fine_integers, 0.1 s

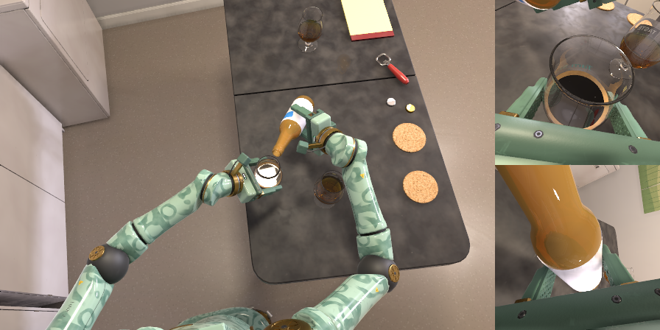R 614 -421 132, 82 36 -45, 47 5 88, 59. L 487 -312 74, 19 -81 -56, -97 -23 -1, 81. Camera 125 -209 1088, 37 -4 -93, -21 -98 -4
61390,-42150,13200,13981,18450,12507,5896,48739,-31239,7396,18436,-14688,9853,8091

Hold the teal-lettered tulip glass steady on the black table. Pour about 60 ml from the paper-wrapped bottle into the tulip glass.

61593,-42147,14559,12606,18097,12213,4883,48749,-31213,7343,18457,-14691,9852,7700
